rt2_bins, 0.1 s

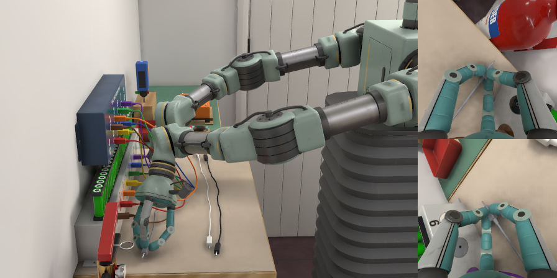R 670 -217 29, 20 -64 -74, -22 71 -67, 4, tips 0 -6 143, 12 4 145, -11 4 145. L 665 272 28, 19 64 -74, 22 71 67, 5, tips 0 7 143, 12 -4 145, -11 -4 145. Base. Camera 549 1194 635, -2 -93 -37, -100 2 0

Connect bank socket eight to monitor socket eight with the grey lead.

0 128 128 128 128 128 128 255 128 128 128 128 128 128 128 128 128 128 128 128 128 128 128 255 128 128 128 128 128 128 128 128 128 128 128 128
